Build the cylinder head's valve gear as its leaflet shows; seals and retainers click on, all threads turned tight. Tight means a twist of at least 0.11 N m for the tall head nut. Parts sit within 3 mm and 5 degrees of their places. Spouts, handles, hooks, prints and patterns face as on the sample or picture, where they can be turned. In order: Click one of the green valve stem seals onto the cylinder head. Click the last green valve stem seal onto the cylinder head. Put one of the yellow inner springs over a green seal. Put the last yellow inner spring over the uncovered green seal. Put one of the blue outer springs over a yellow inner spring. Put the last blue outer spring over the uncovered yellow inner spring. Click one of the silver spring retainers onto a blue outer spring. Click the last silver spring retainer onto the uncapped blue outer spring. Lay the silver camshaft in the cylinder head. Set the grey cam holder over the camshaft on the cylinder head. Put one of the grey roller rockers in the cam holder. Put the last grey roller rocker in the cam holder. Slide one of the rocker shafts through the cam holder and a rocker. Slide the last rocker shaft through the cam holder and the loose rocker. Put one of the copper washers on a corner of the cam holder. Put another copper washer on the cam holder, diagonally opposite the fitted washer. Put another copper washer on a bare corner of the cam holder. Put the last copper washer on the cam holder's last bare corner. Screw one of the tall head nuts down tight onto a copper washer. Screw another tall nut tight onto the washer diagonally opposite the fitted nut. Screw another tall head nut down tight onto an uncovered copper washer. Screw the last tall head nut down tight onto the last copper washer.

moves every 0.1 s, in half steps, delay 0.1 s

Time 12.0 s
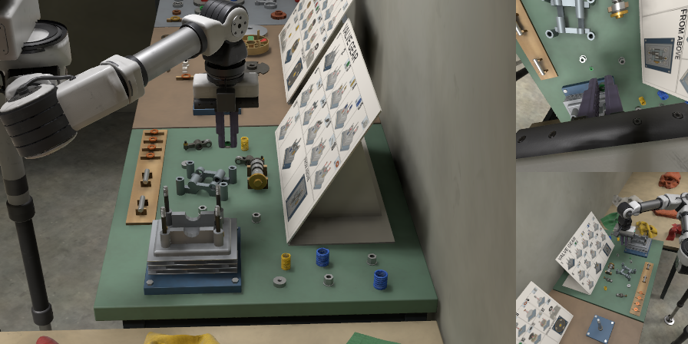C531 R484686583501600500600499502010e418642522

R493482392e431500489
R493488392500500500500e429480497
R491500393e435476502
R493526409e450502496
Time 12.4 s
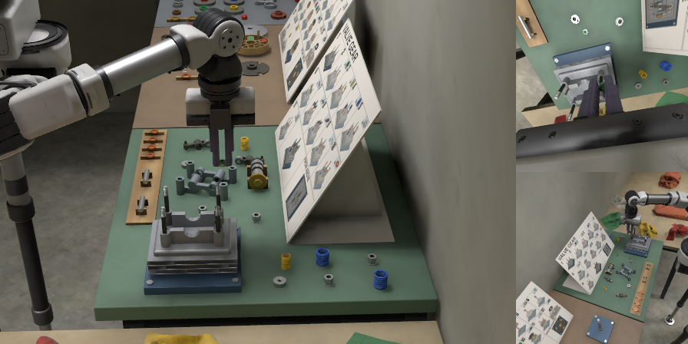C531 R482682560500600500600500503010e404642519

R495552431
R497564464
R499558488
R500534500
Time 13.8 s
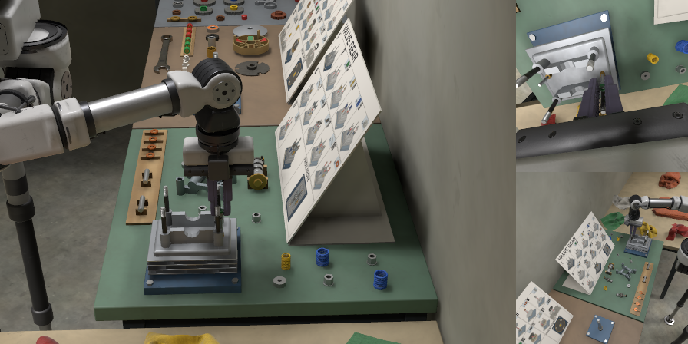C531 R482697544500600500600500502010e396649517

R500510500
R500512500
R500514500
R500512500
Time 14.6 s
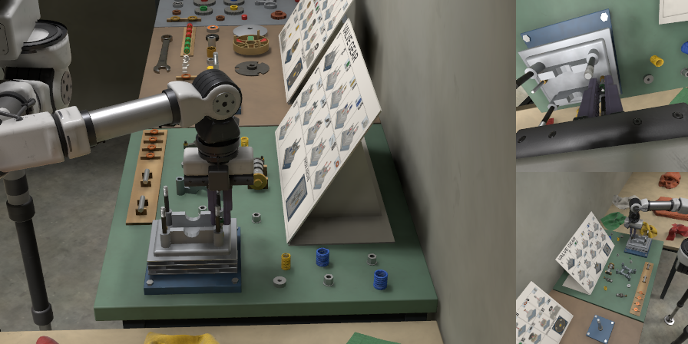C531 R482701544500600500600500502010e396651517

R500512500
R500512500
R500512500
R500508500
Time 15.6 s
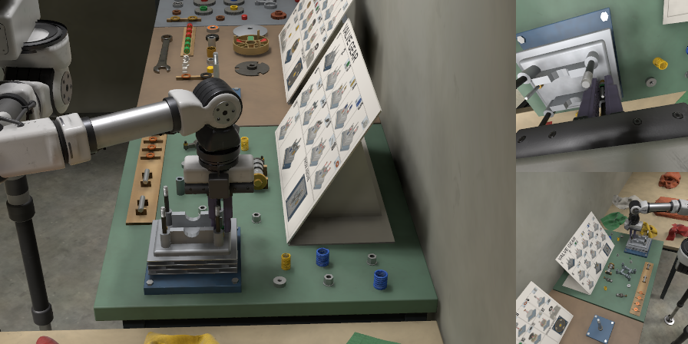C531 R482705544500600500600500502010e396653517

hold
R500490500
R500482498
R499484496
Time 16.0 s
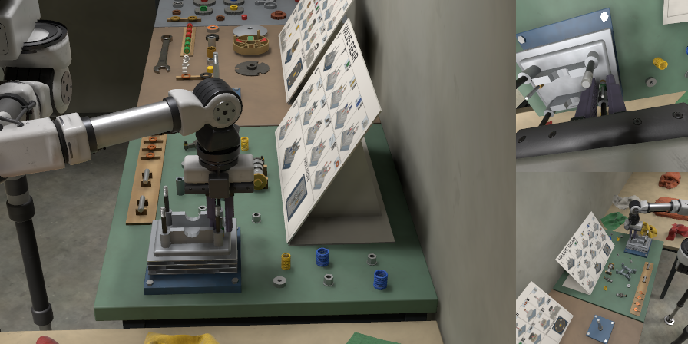C531 R482704544500600500600500502015e396652517

R500494498
R500498500
R500500500500500500493
R500500500
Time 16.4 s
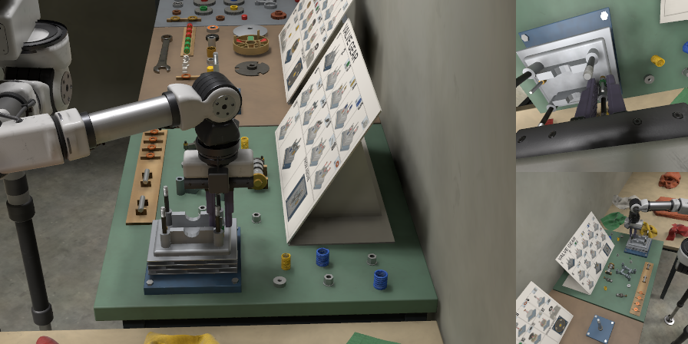C531 R481702544500600500600500502015e395651517

hold
hold
hold
R500506500
R500514500
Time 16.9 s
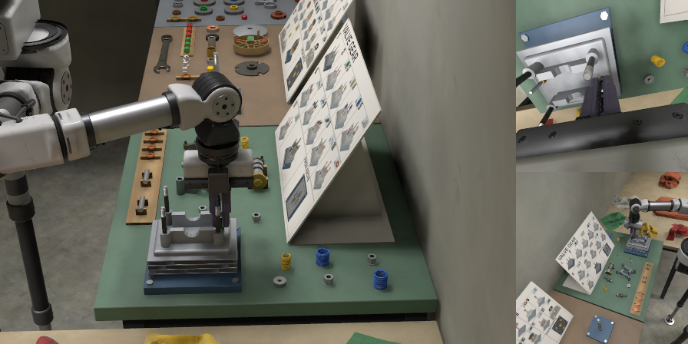C531 R481702544500600500600500502006e395651517

R500520500
R500522500
R500522500
hold
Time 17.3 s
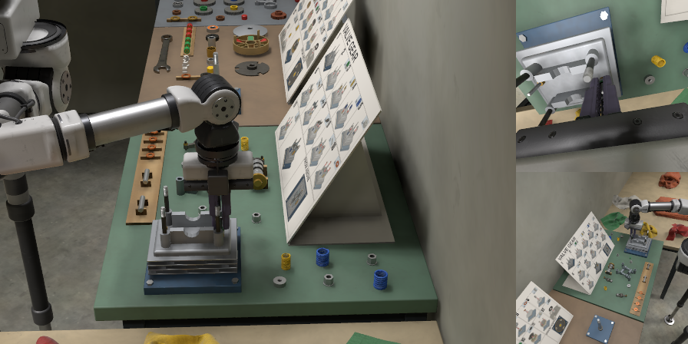C531 R481703544501600499600499502006e395652517

hold
R500498500
R500468500
R502428500
R499398504
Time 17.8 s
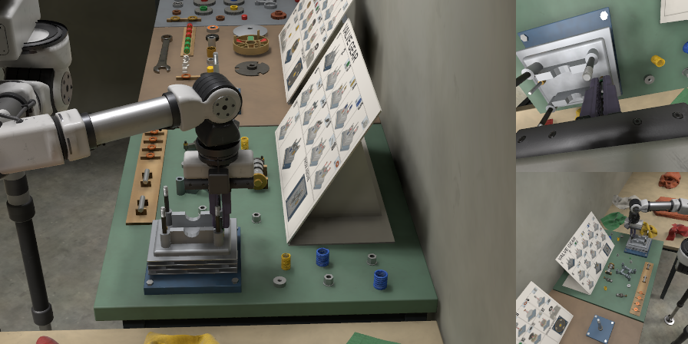C531 R482701544500600500600500502006e396651517

R498392517
R496406532500500500519
R488460557
R482518577
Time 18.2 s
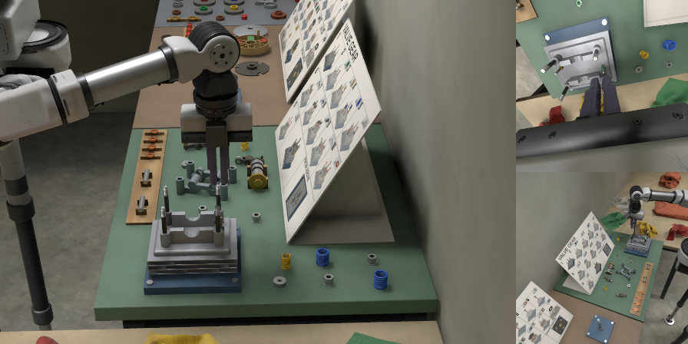C531 R481680547501600500600499502006e397641519

R483566579
R487586569
R487594561
R487598555
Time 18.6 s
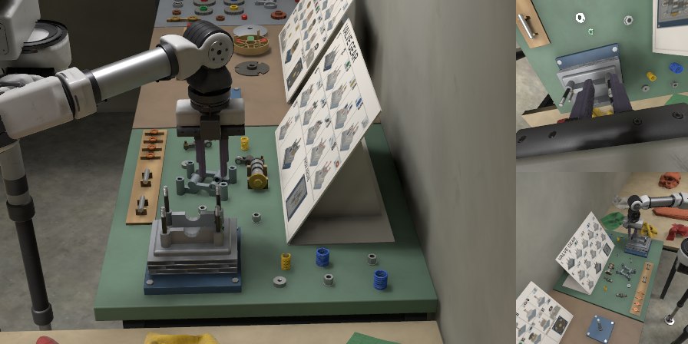C531 R478690562501600499600499502025e399642519

R488600549
R490598542
R493582531
R496562517
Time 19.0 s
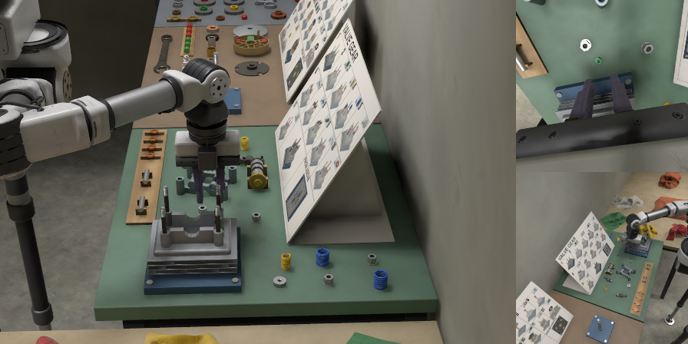C531 R476710573500600499600500502025e404650518

R498532507
hold
hold
R500500500
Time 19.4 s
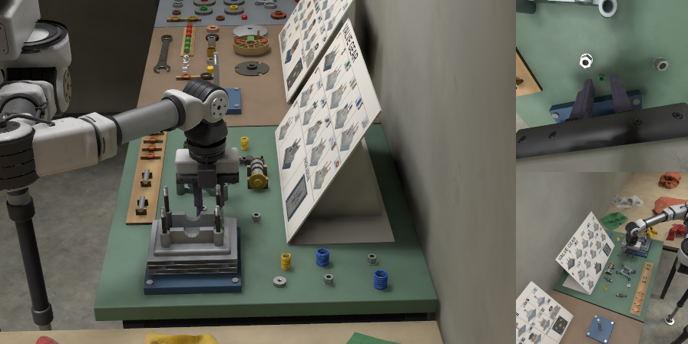C531 R475719575501600499600499502025e406653517

R500502500
R500514500
R500522500
R500518500
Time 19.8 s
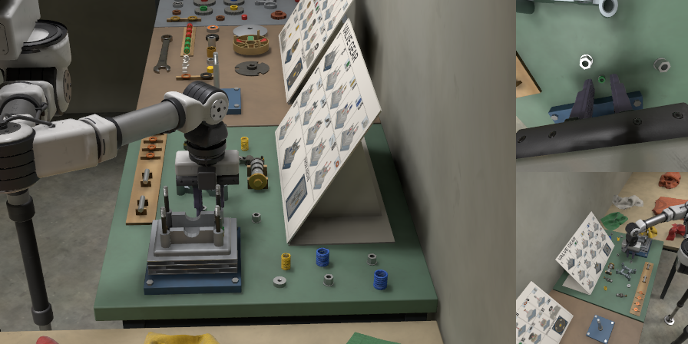C531 R475721575501600500600499502025e406654517

hold
hold
R500500500500500500475
hold
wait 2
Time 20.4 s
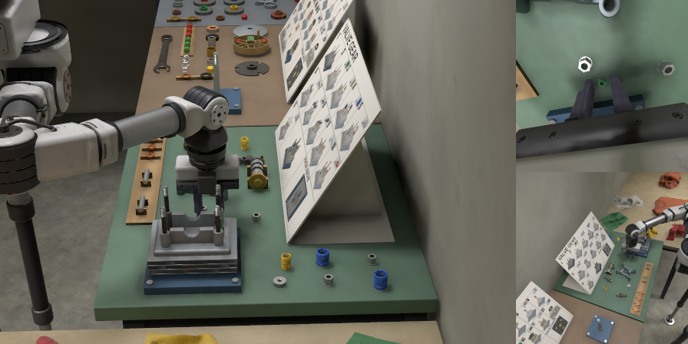C531 R475722575501600500600500502025e406655517

hold
hold
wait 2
R499478496
R496452491
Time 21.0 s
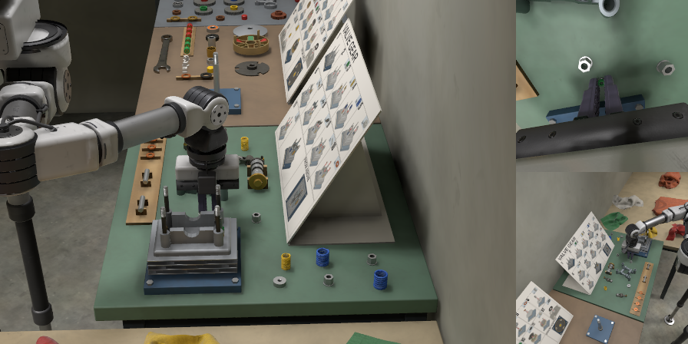C531 R475722575501600500600499502010e406655517

R489428480
R482416471
R479408464
R478408462
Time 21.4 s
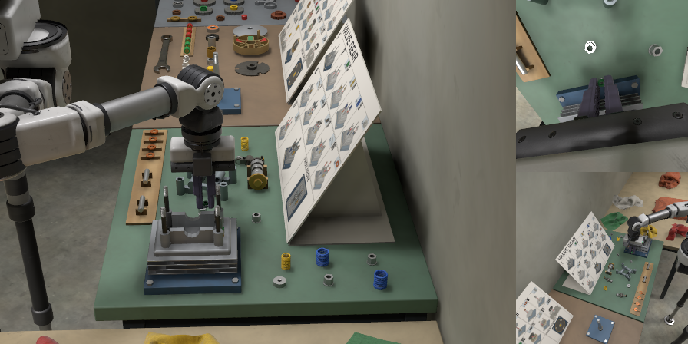C531 R473709571501600500600499502010e400649517

R477410458
R474412455
R468416448
R465426443
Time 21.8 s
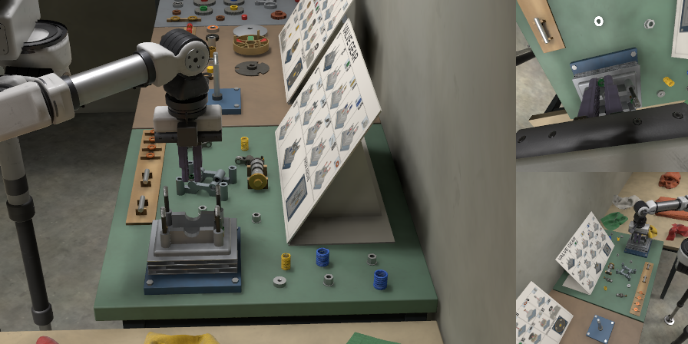C531 R468690563501600500600499502010e389643519

R462460438
R461498436e434498515
R471546452e442498515
R483576473e462514505
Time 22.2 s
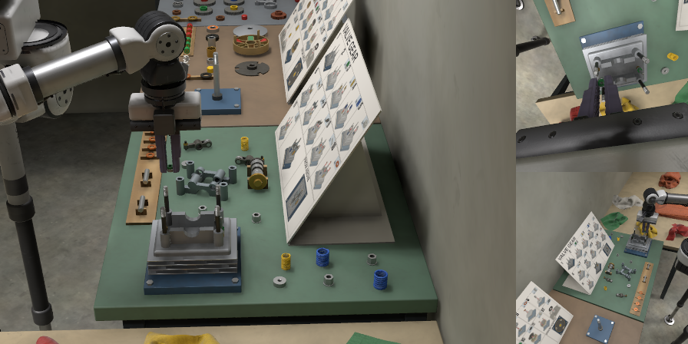C531 R460681550501600500600499503010e376642521

R493578489
R497558497
R498530500
hold
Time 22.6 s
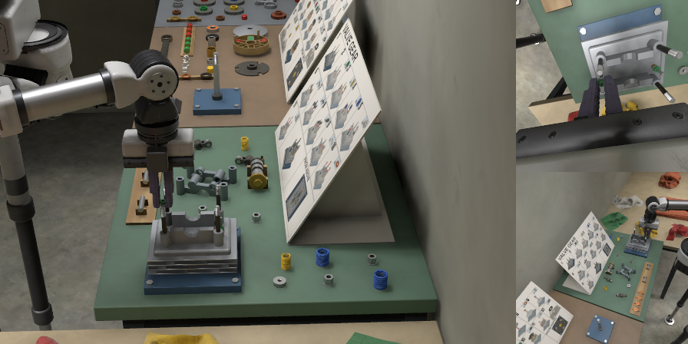C531 R458695547500600500600500502010e371646522

R500502500
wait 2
R500502500
R501504498
R501506498
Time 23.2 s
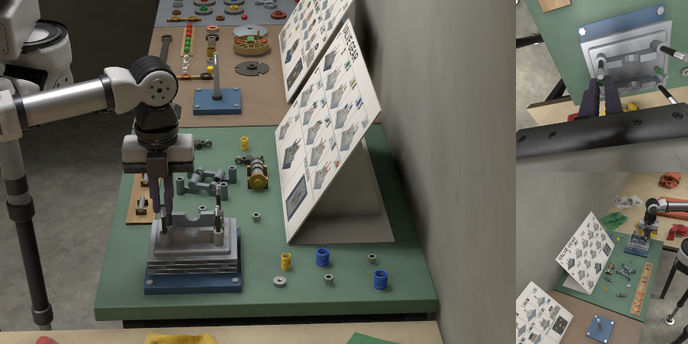C531 R457696547501600500600499502010e371647521

R500508500
R500510500
R500512500
R500514500
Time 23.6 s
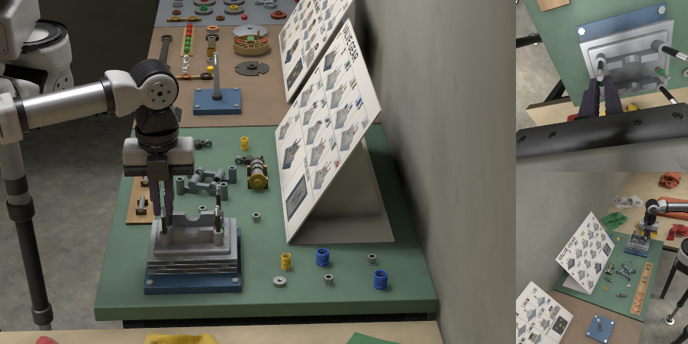C531 R458697546501600499600499502010e371647521

R500516500
R500510500
R500510500
R500510500
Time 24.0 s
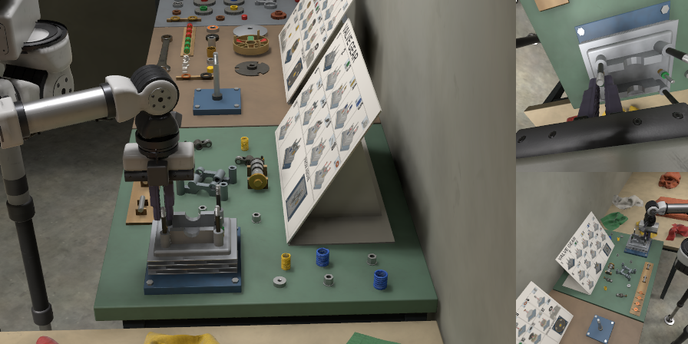C531 R457700546500600499600500502010e371649521

R500510500
R500510500
R500512500
R500512500
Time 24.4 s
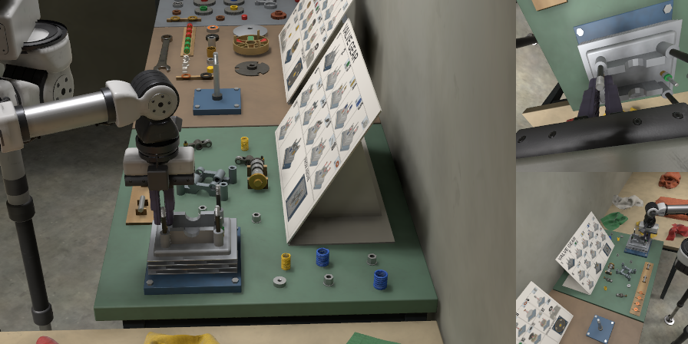C531 R457702546501600500600499502010e371650521

R500510500
hold
hold
hold
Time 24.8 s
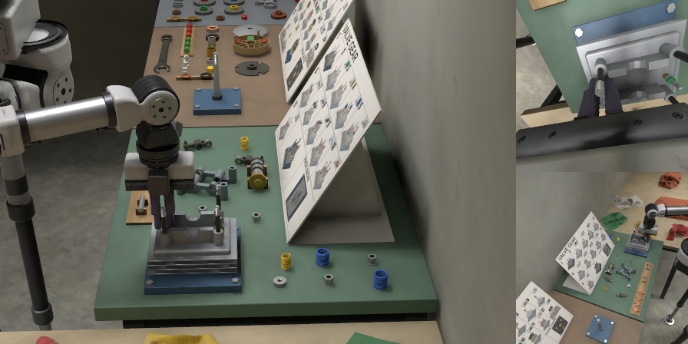C531 R458704546501600499600500502010e371651521

R500500500500500500510
R500500500500500500506
hold
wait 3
R500496500
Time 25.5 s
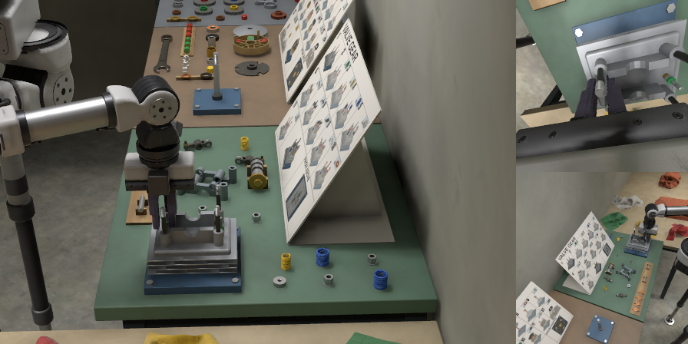C531 R458704546501600499600500502016e371651521

R500486500
R500484498
R500490498
hold
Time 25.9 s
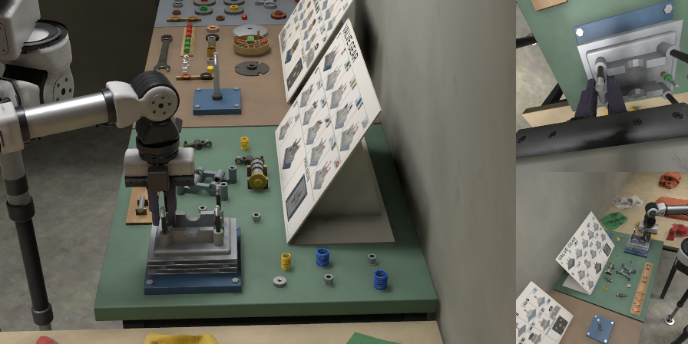C531 R458702546501600499600499502016e371650521

hold
R502500500500500500493
hold
R500500500
hold
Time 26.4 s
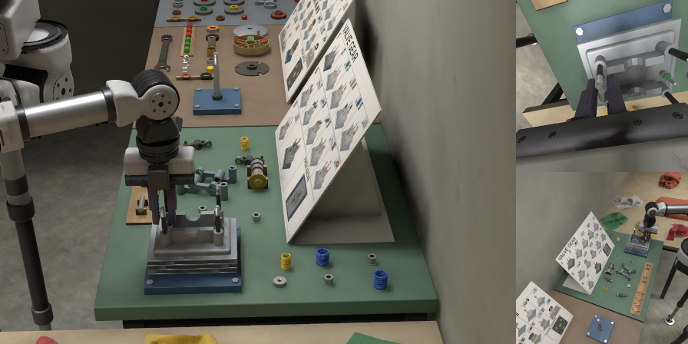C531 R458702546501600499600499502016e371649521

hold
hold
hold
R500508500
R500516500
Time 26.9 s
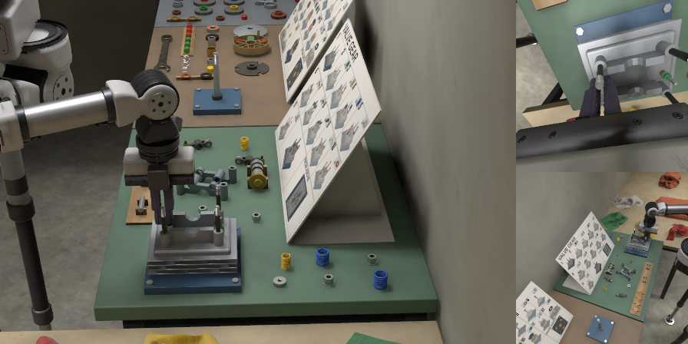C531 R458702546501600499600499502007e371649521

R500520500
R500520500
R500522500
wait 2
R500496500
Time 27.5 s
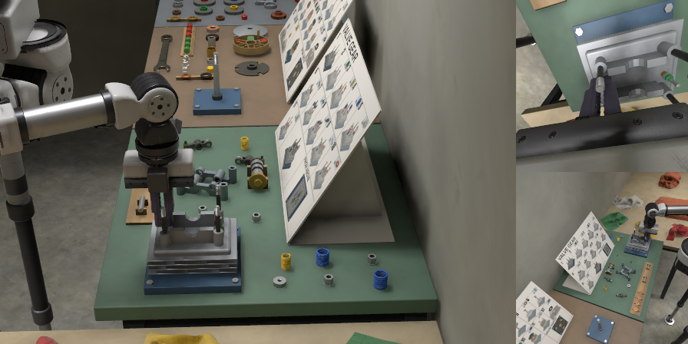C531 R458703546501600499600499502007e371650521

R504466499500500502523
R520428497
R542408496
R577416493
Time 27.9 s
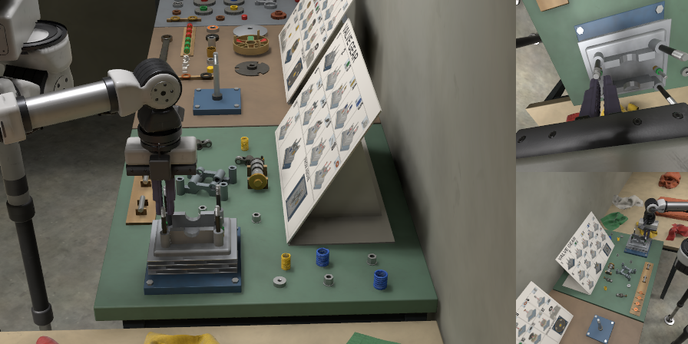C531 R458697546500600500600500502007e372647521

R597444490
R611472490
R615492490
R615514490
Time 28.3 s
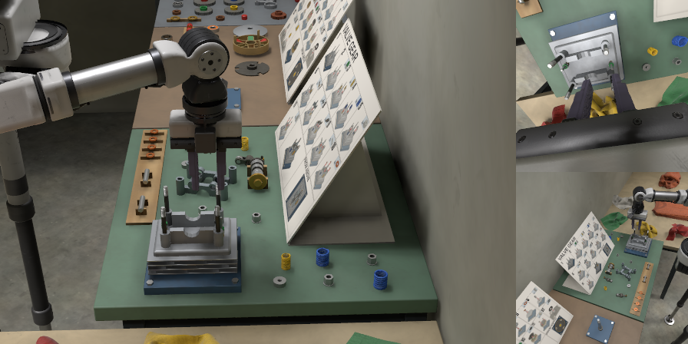C531 R477684544500600500600500502030e391640520

R611534489
R598558490
R585576493
R561594495
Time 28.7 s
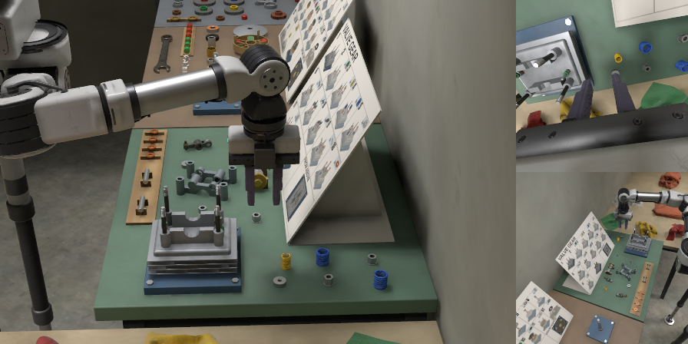C531 R502692542500600501600500502030e413642521

R540602496
R520592497
R506570500
R498538500
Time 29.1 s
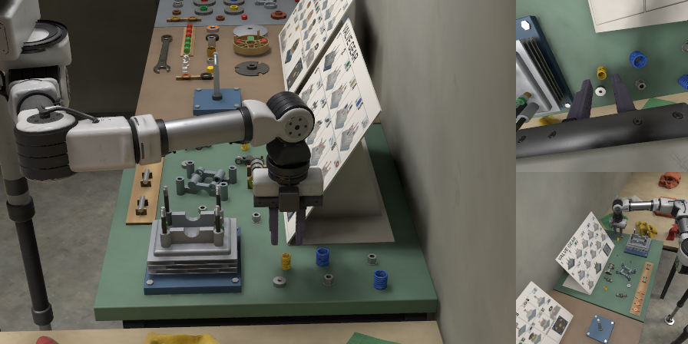C531 R509711542500600500600500502030e421652521

R498514500
hold
hold
R500510500
R500520500
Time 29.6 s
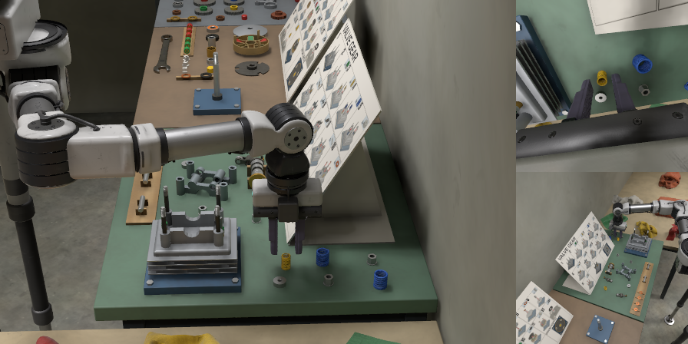C531 R509714542500600500600500502030e421654520

R500526502
R500524502
R500516502
R500506500
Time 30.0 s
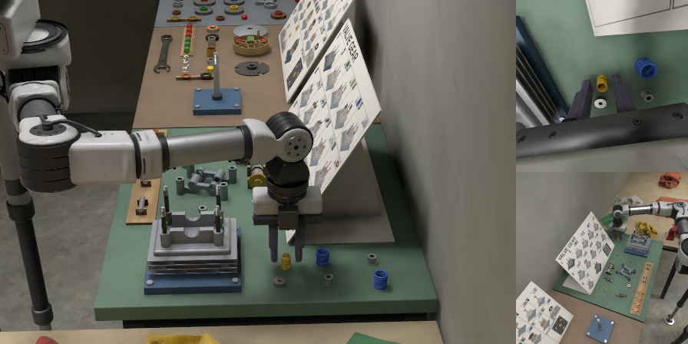C531 R509719542500600500600500502030e421656520

hold
R500500500500500500470
R500500500
hold
hold
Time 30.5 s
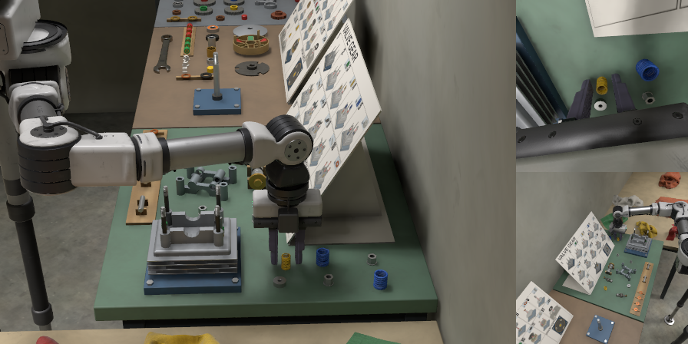C531 R509720542500600500600500502024e421657520

hold
hold
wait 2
R494474500
R488448501
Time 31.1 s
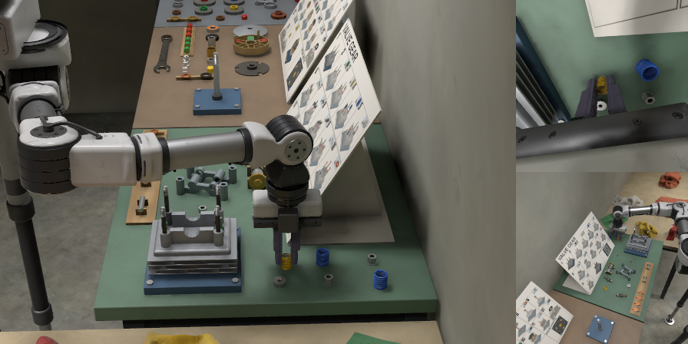C531 R509719542500600500600500502015e421657520

R473420501
R462408503
R452402504
R445404504
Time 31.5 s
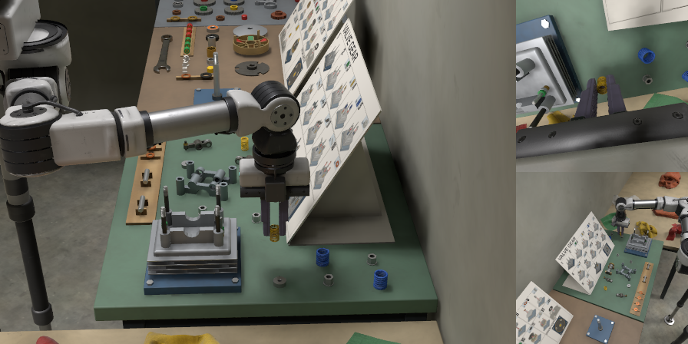C531 R503702542501600500600499502015e416649520

R439408503
R431422505
R429466506
R434514506
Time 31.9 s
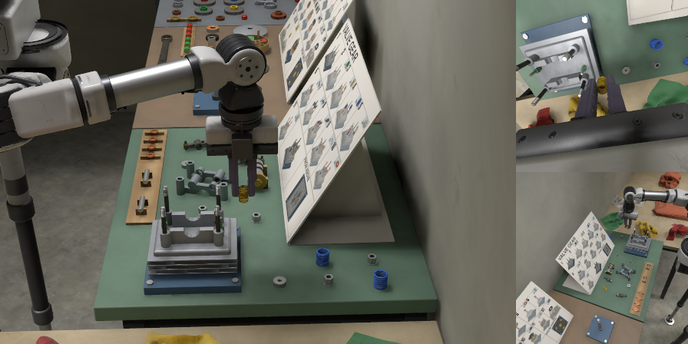C531 R489685543501600500600499502015e404640520

R456546505
R480552503e480518495
R496536499
hold
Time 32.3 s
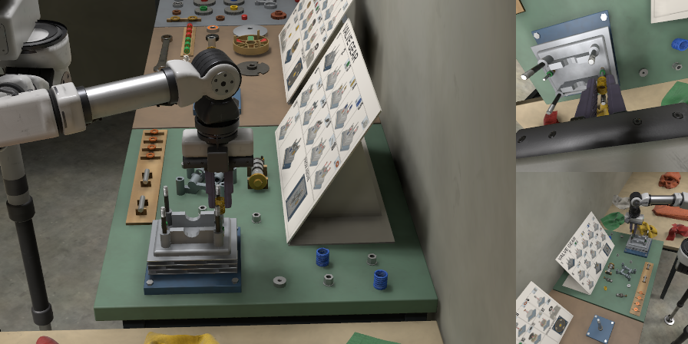C531 R481693544500600500600500502015e395643519

hold
hold
hold
R500504502
R500508502
